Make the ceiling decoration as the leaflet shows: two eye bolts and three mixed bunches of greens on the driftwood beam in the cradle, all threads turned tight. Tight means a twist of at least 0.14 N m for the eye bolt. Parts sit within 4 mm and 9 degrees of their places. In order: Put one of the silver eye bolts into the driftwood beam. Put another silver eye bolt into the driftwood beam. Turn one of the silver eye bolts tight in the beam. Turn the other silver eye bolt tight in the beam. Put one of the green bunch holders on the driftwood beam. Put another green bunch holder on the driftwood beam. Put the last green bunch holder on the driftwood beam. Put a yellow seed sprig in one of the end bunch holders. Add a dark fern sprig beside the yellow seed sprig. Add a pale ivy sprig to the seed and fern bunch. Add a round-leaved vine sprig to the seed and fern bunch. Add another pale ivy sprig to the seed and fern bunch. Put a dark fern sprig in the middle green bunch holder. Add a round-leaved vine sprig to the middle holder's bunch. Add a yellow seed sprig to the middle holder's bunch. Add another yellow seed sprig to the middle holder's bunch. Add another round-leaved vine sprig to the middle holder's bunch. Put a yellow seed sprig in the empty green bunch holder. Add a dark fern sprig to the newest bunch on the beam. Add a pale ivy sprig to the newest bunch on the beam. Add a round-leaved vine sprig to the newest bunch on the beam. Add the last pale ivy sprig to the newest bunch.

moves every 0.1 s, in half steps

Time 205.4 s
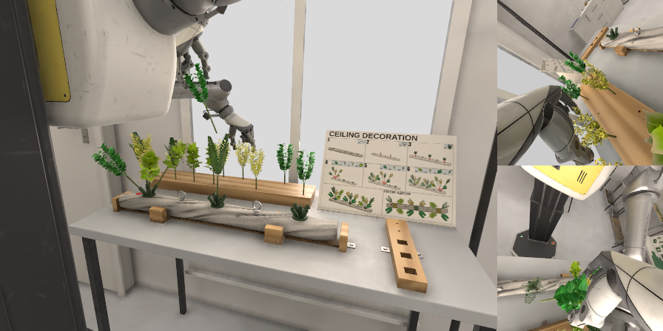C515 R461496470522592531421536450036t513514634i517584635m507549568r489546560e545435430 L496564544511597523410500544046t512492634i516406636m507453580r489456571e411499484

R421526439499480490500t499509499e437500539
R431544437499480490500t499508499e439510536
R445564441499480490500t499508499e444522534
R460578446499480490500t499508499
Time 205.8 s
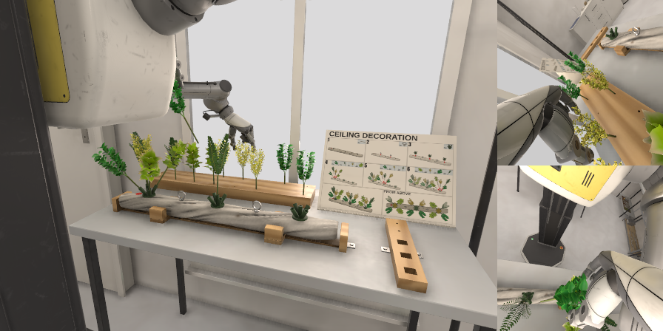C515 R446505457525591534432542439036t513514634i517584635m507549568r489546560e531436438 L496564544511597523410500544046t512492634i516406636m507453580r489456571e411499484

R476588455499480490500t499509499
R489594462499480490500t499509499
R500598470499480490500t499508499
R511598477499482490500t499508499
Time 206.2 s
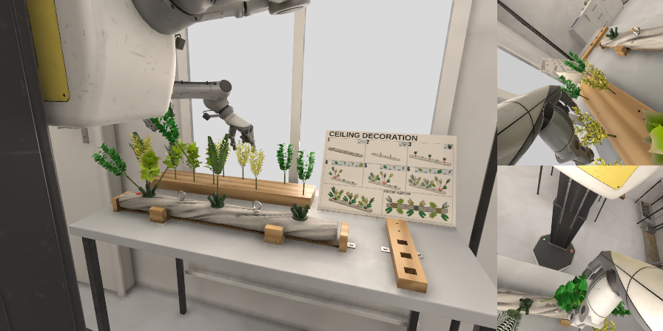C515 R443523450527589536444545431036t513514634i517584635m507549568r489546560e523446444 L496564544511597523410500544046t512492634i516406636m507453580r489456571e411499484

R521590486500486494500t499508499
R523576494501492496500t499509499e509542501
R520550497t499508500
R515528499500498500500t499508500
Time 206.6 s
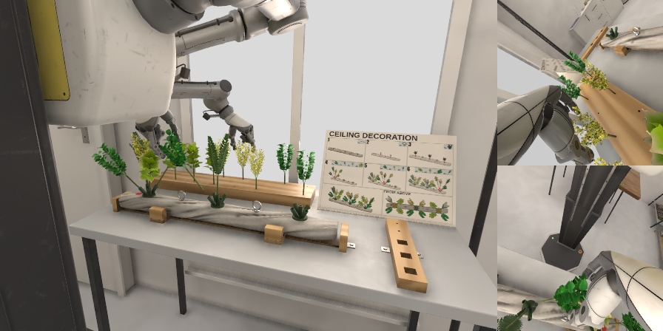C515 R447541449529588538452548426036t513514634i517584635m507549568r489546560e523455445 L496564545511597523410500544046t512492634i516406636m507453580r489456571e411498484

R508512499t499508499
Rt499509499
R499498498t499509499
Rt499508499
Rt499508499
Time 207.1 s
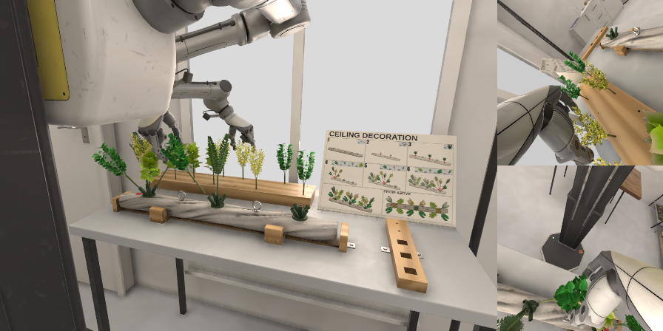C515 R448543449528588538453547426036t513514634i517584635m507549568r489546560e523456444 L496564544511597523410500544046t512492634i516406636m507453580r489456571e411498484

Rt499508499
Rt499508499 L500496494
Rt499508500
Rt499508500
Rt499509500
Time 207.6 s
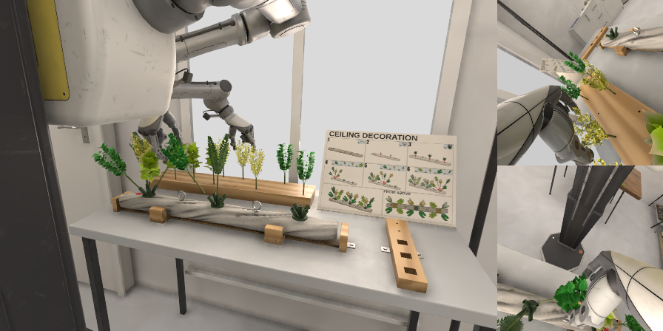C515 R448543449528588538453547426036t513514634i517584635m507549568r489546560e523456444 L496564544511597523410500544046t512492634i516406636m507453580r489456571e411498484

Rt499509499
Rt499509499
R503502501t499509499 Lt500499500i500502500
R507506508t499508499 Lt501497500i500504500
R510510509t499508499
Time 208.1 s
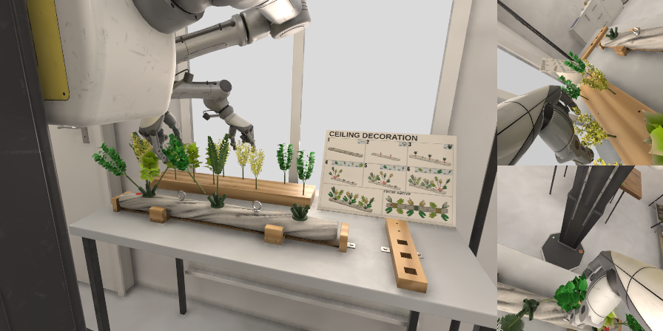C515 R448544450528588538453547426036t513514634i517584635m507549568r489546560e524457444 L496564544511597523410500544045t512492634i516407636m507453580r489456571e411498484

R511514507t499508499 Li500504500
R511516502t499509499 Lt501498500i500504500
R511516502t499509499 Li500504500
R511518502t499508499 Li500505500
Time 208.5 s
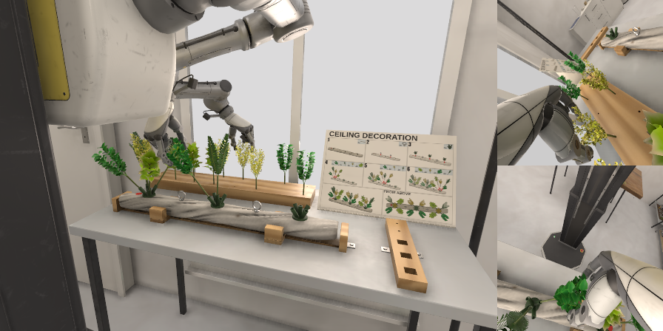C515 R451547452528588538453547426036t513514634i517584635m507549568r489546560e525459444 L496564544511597523410500544039t512489634i516413636m507453580r489456571e411498484

R512518504t499508499 L498496494t501498500i500505500
R512520504t499508499 Li500505500
R514520504t499509499 Lt501498500i500506500
R511516500t499509500 Lt501497500i500506500
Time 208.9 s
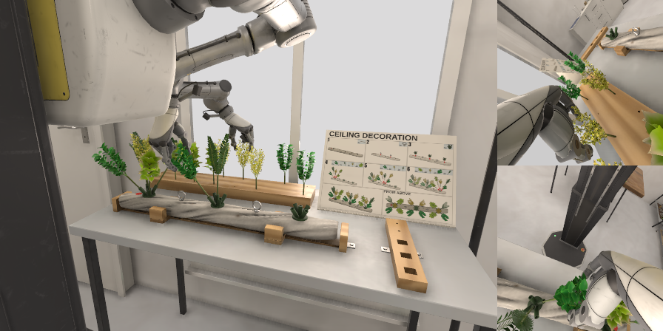C515 R453552453528588538453547426036t513514634i517584635m507549568r489546560e527462443 L496564544511597523410500544034t512487634i516419636m507453580r489456571e410499484

Rt499508500 Li500506500
R501500497t499508499 Lt501496500i500506500
Rt499509499 Lt500497500i500504499
Rt499509499 Lt500493499i500507498m500500497r500500498
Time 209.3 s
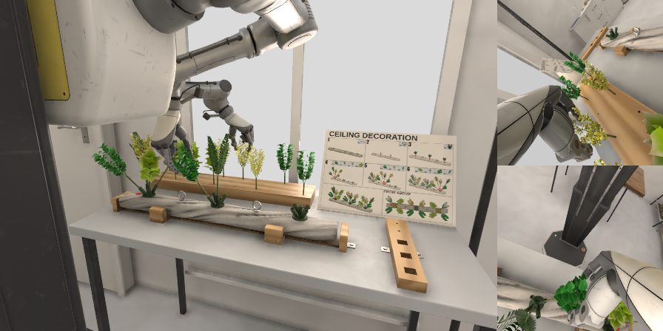C515 R454553453528588538453547426036t513514634i517584635m507549568r489546560e528463443 L496564544511597523410500544031t513485634i516424636m507453580r489456571e410499484

R499500496t499504500i500496500 Lt500492499i501508498r500500497
R497500497t500500501i500499500 Lt501490499i501509498m500500496r500500497
R496502495t500499500i500501500 Lt500490499m500500497r500500497
R494502496 Lt500491499m500500497r500500497
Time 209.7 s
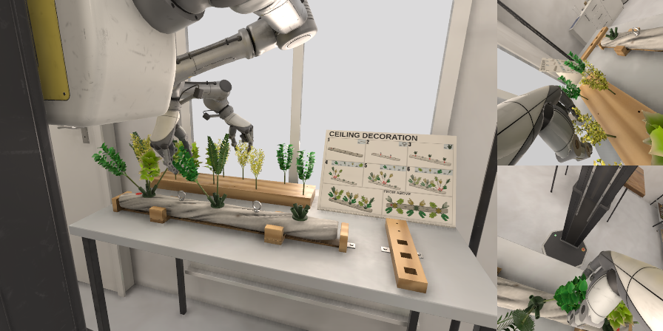C515 R453553453528588538453547426038t512512634i516585635m507549568r489546560e527463443 L496564544511597523410500544028t513484634i517425635m507453576r489456568e410499484

R494504496t500499500i500501500 Lt500491499m500500497r500500497
R494504496t500499500i500501500 Lt500491499i501509498m500500497r500499497
R494504494t499495500i500505500m500500501r500500501 Lt500491499m500500497r500499497
R494504494t499493500i500510500m500499506r500498505 Lt500492499m500500497r500499497
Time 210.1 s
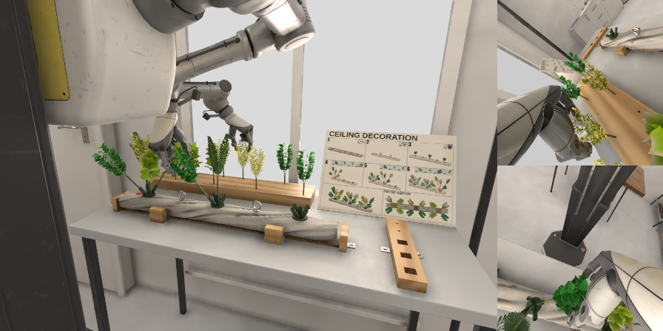C515 R452554453528588538453548426041t512510634i516588635m507549568r489546560e526464443 L496564544511597523410500544028t513483634i517426635m507453572r489455564e410499484

R491498493t499493500m500498508r500497507 Lt500492499m500500497r500499497
R486486490t500497500m500498508r500497507 Lt500492499m500499497
R478464486m500500506r500499506 Lt500492499r500499499
R468442486501504502500m500501504r500500504 Lt500492499m500499499r500499499
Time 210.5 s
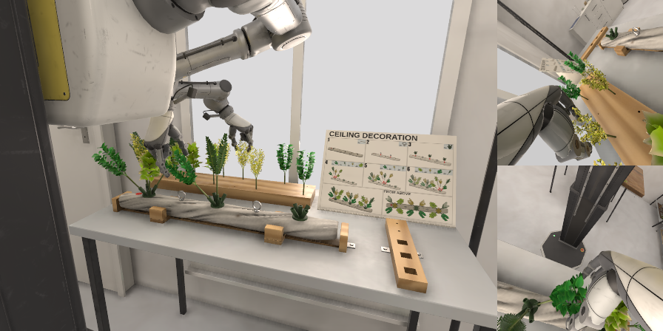C515 R450553451528588538453547426050t511505634i516596635m507546576r489543567e524463444 L496564544511597523410500544028t513483634i517426635m507452569r489454561e410499484

R475428494501510504500 Lt500492500m500499499
R493422511502518506500r500500501 Lt500492500
R523424530505524509500m500500501r500500501 Lt500492499
R553434543504530511500 Lt500492499
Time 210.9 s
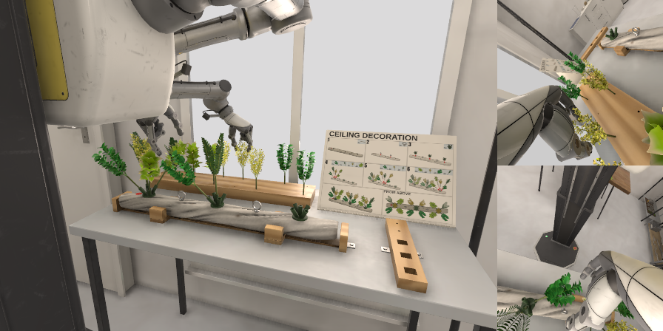C515 R447536453529588537442547433051t511505634i516596635m507547580r489543571e527454443 L496564544511597523410500544028t513483634i517426635m507451567r489454560e411499484

R577448549505534513500 Lt500492499
R590458551505534513500 Lt500492499
R595466547507534513500e593484440 L501490496t499492499
R598472544507534513500e584490439 L498478494t499492499
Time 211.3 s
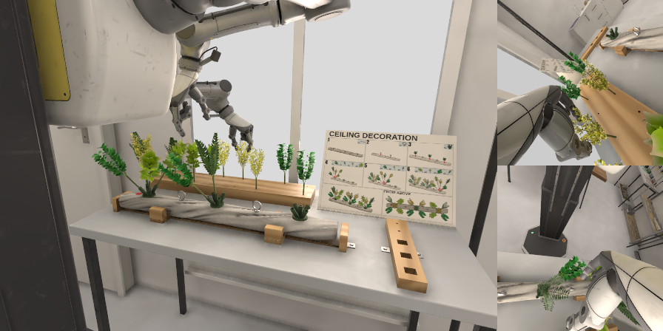C515 R465527464528590533424542451051t511505634i516596635m507547580r489543571e546449432 L496564544511597523410500544027t513482634i517426635m507451567r489454560e410499484

R599476540506534511500e581498436 L498458494t499492499
R600480537506534511500e576500433 L498434494t499492499
R603486534504534511500e566504434 L495422485497504503500t499492499
R604488531505534513500e563506431 L492414471494510508500t499492499
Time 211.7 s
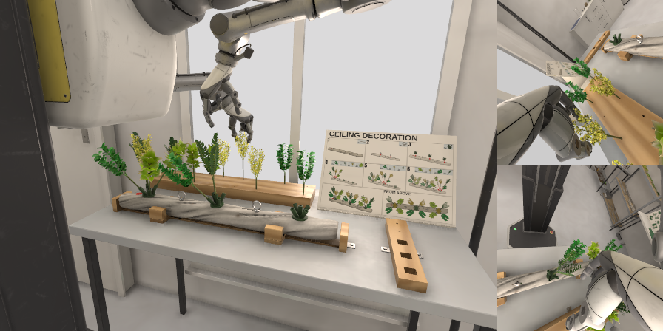C515 R484523472528591529412537470051t511505634i516596635m507547580r489543571e563448418 L496554544511597523410500544027t513482634i517427635m507451567r489454560e405495487

R605490529507534513500e557506431 L491420450489516512500t499492499
R607492526506534511500 L494430428484522516500t499492499
R608494524506534511500 L500444409481526519500t499492499
R608494524507534513500 L507456400482526521500t499492499
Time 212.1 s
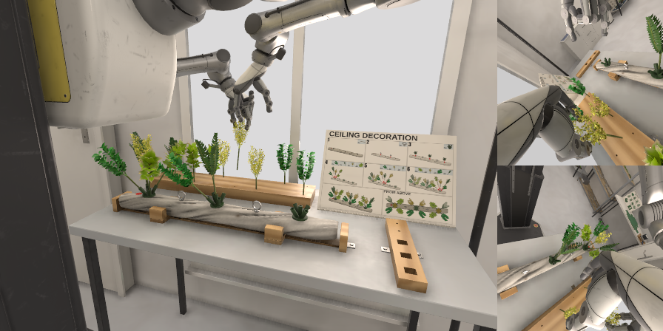C515 R506521478526593526404528495051t511505634i516596635m507547580r489543571e574449403 L495539532504599515417495555027t513482634i517427635m507451567r489454560e404489489

R611496520507534513500 L514468395482526521500t499492499e542474498
R610498519507534513500 L522474393482528521500t499492499
R610500517506534511500e522508454 L526482391482528521500t499492499i500507499
R609502515506534511500e518508460 L529488390482526521500t499492499
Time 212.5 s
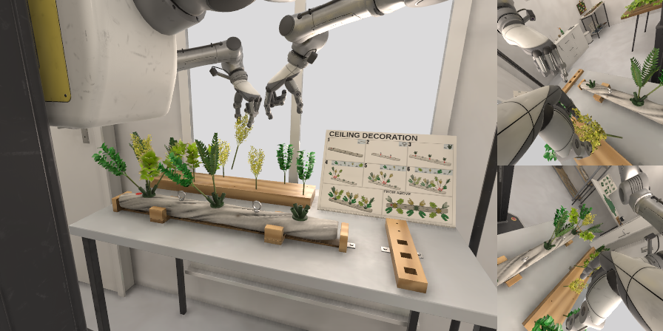C515 R533521483523595523404518523051t511505634i516596635m507547580r489543571e581451390 L499532508489599503432491572027t513482634i517427635m507451567r489454560e411485488

R608502513505534513500e516512461 L532496391481524519500t499492499
R608504511507534513500e513514466 L530502392484520516500t499492499
R610504510506534511500e510510469 L523514401489514512500t499492499
R609504508506534511500 L512526413494508506500t499492499
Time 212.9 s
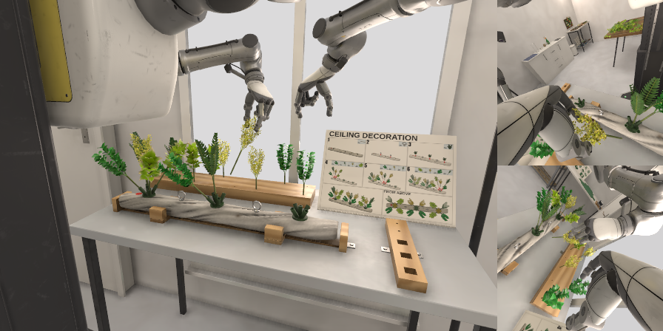C515 R554522486519596521410508544051t511505634i516596635m507547580r489543571e584453382 L505532488478598496443491582027t513482634i516427635m507451567r489454560e422486484

R608506507504532511500 L500532434494504502500t498494499i501506499
R608506507505526509500 L493528462t498495499i501505499m500501501r500500501
R603510504504518505500 L492518484t498494499i501506499m500501502
R598512502501510502500e495520517 Lt498496499i501503499m500501503r500501502
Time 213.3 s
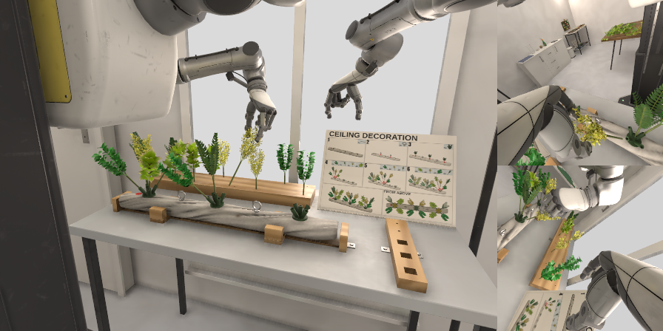C515 R580524487516597521422499562051t511505634i516596635m507547580r489543571e586457378 L505539476476597494445492583027t513482634i516427635m507452568r489454561e421491483

R580508499 Lt498497500m500500503r500501503
R552502499 Lt498497500m500500503r500501503
R525500498501500497500 Lt498497500i500503500
R508498497 Lt498495499i500503500
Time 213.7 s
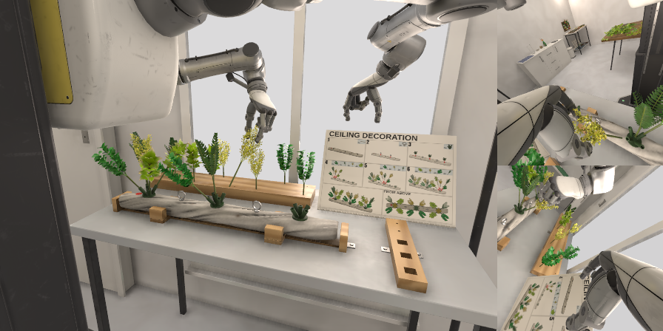C515 R593526488516597520423499564051t511505634i516596635m507547580r489543571e585459380 L505539476476597493445492583028t513483634i517426635m507452572r489455564e421492483

Lt498494499i500505499
Lt498495499i500504499
Lt498497499
Lt498497500m500500501
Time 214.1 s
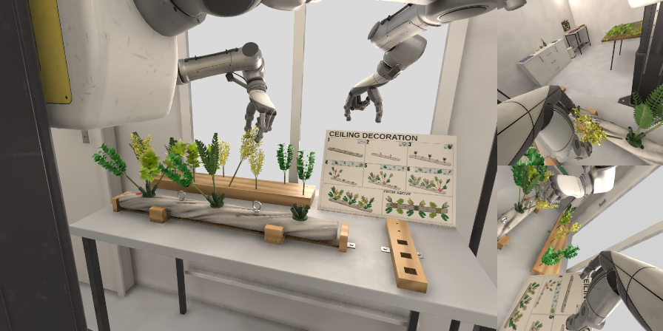C515 R594526487516597520423499564051t511505634i516596635m507547580r489543571e585460380 L505539476476597493445492583027t513483634i516426635m507452572r489455564e421492483

Lt498496500r500501501
R494496500 L496500501t499495500
L494500502t499494499i501504499
Lt498496499i500503499
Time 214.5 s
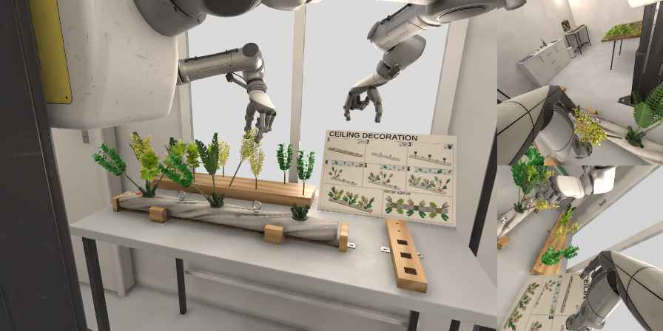C515 R593526488516597520423499564051t511505634i516596635m507547580r489543571e585459380 L505539477476597493445492583027t513482634i517426635m507452573r489456565e421492483

Lt498497500
Lt498496500i500504500
L495498498t498494499i501505499r500499500
L488502491t498493499i501506499m500500499r500499499
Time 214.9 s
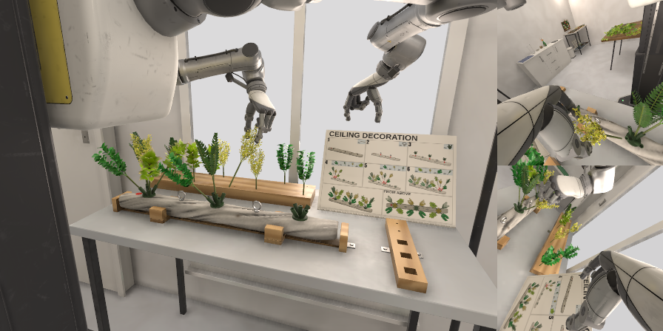C515 R593526488516597521423499564051t511505634i516596635m507547580r489543571e585459380 L505539477476597493445492583027t513482634i516426635m507452573r489455565e421492483

L481508488t498497499i501504499
L479514488t498497500
L482518491t498496499e497504497
L487518494t498494499i500504499e501502496
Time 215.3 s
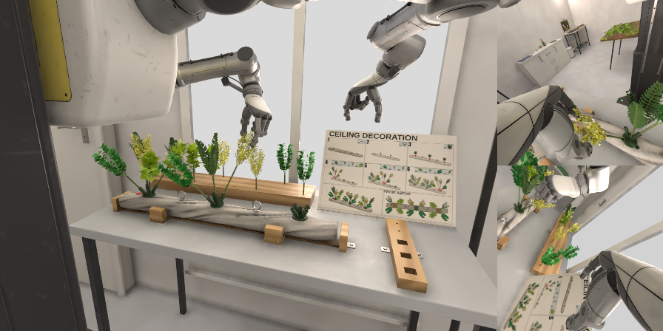C515 R593526488516597520423499564051t511505634i516596635m507547580r489543571e585459380 L502542475476597493445492583028t513483634i517427635m507452572r489455564e417494483

L490516495t498493499i500505499m500500499e502506495
L487520494t498492499i500506499m500500498r500500499
L485520495t498492499i501507499r500499498
L485522495t498492499m500499498r500499497
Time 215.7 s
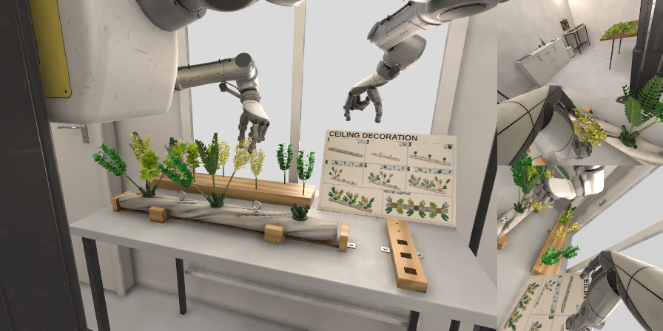C515 R593526488516597520423499564051t511505634i516596635m507547580r489543571e585459381 L500547474476597493445492583027t513482634i516427635m507452570r489454563e415496483

L487520494t498492499i501508499m500499498
L490512495t498495499i500505499m500500499r500500499
Lt498495499i500504499m500501502r500501502
Lt498495499m500501503r500501503
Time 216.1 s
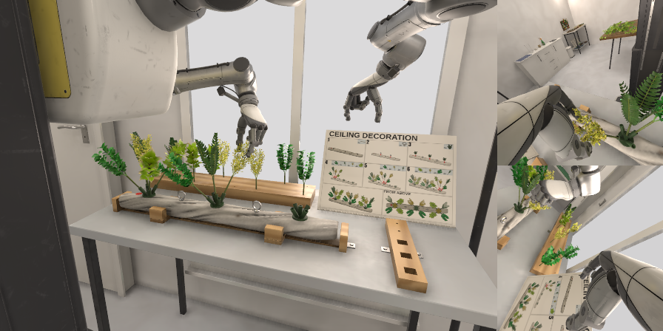C515 R593526488516597521423499564051t511505634i516596635m507547580r489543571e585459381 L498550473476597493445493583027t513483634i516427635m507452570r489454562e414498482

Lt498495500m500500503r500501503
Lt499496500
L499498498t499499500i500502500m500500499r500500499
L500500500t500500499i500499500
L503502501t500501500
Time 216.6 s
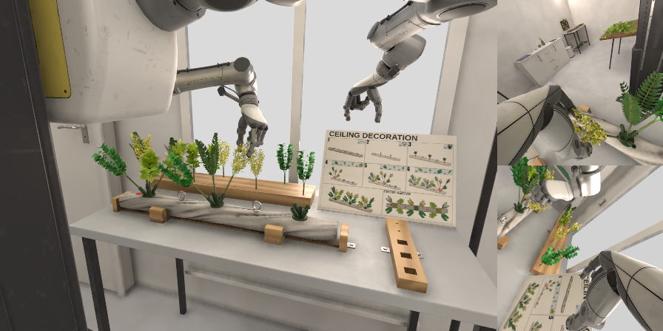C515 R593526488516597520423499564051t511505634i516596635m507547580r489543571e585459381 L499550474476597493445492583028t513483634i516426635m507452571r489455563e414498482

L503502501t500501500i500499500
L503502501t500501500i500499500
L503502501t500503500i500497500
L504504501t499506500i500491500m500500502r500500502
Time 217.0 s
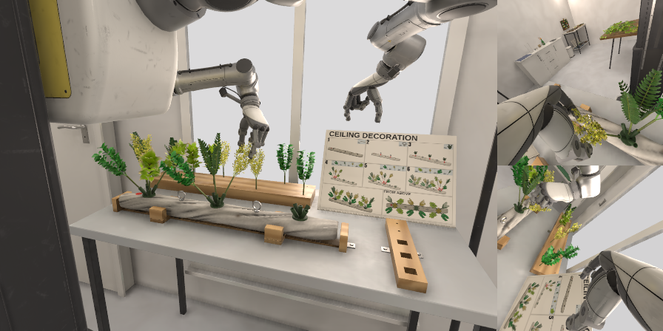C515 R593526488516597520423499564051t511505634i516596635m507547580r489543571e585459381 L500551474476597493445492583031t513485634i516424635m507452571r489455563e416498482

L505502502t498509500i500486500m500501506r500501505
L508492504t499505500m499500507r500501506
L510478505t500501500m499500506r500501505
L517460511502500499500t500498500m500500504r500501503
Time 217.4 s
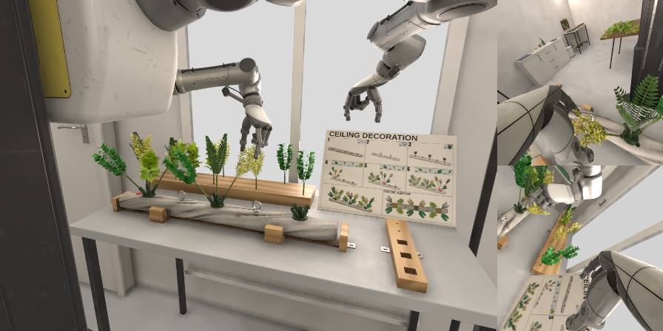C515 R593526488516597520423499564051t511505634i516596635m507547580r489543571e585459381 L502550475476597493445492583044t512492634i516410635m507453578r489456569e418497481

L524446521502498499500t500497500m500500502r500500502
L521442541505494496500t500497500m500500501
L510450560507490491500r500500501
L494464579509486488500
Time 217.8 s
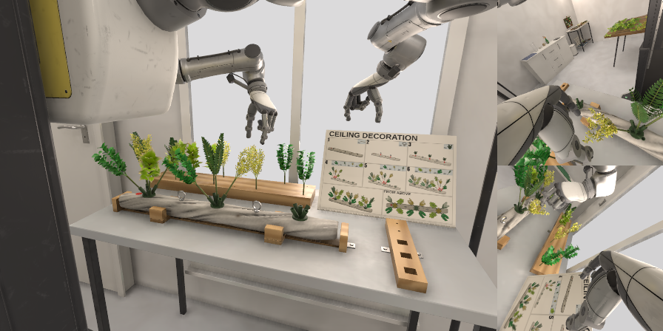C515 R593526488516597521423499564051t511505634i516596635m507547580r489543571e585459381 L507539484479598495442491581041t512489634i516410635m507453580r489456571e422490483

L480476588511484488500
L467486594512482487500
L463492595512482485500
L461498594512484485500
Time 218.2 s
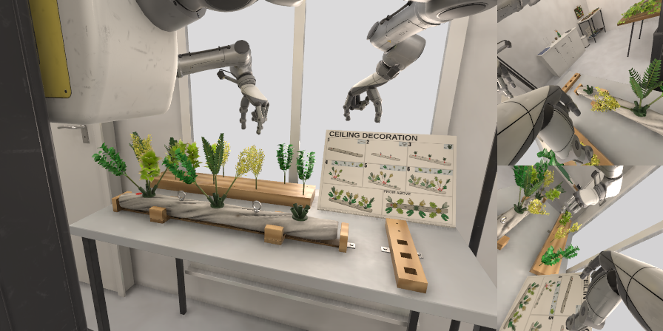C515 R593526488516597521423499564051t511505634i516596635m507547580r489543571e585459380 L502536504489599501431492572041t512489634i516410635m507453580r489457571e414487486

L460500592512484487500e469488513
L455504590512482487500
L450508587512482485500
L447514584512484485500
